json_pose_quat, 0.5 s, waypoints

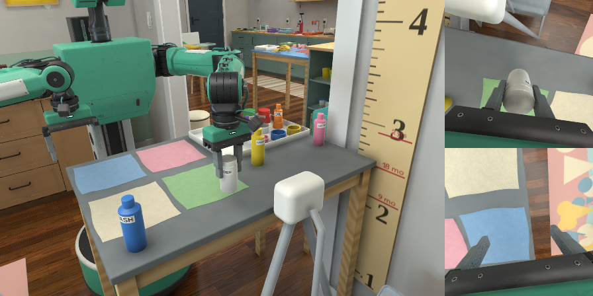R 450 -220 131, 0 0 -100, 0 -100 0, 110. L 776 74 107, 1 -1 -100, 0 -100 1, 45. Base. Camera 1374 -317 489, -77 49 -41, 55 83 -5
{"right": {"position": [0.450, -0.220, 0.131], "rotation": [0.000, -1.000, 0.000, 0.001], "gripper": 0.110}, "left": {"position": [0.776, 0.074, 0.107], "rotation": [0.003, 1.000, 0.000, 0.003], "gripper": 0.045}, "base": [0.000, 0.000, 0.000]}

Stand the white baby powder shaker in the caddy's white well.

{"left": {"position": [0.757, 0.098, 0.192], "rotation": [0.003, 1.000, -0.001, 0.003], "gripper": 0.035}}
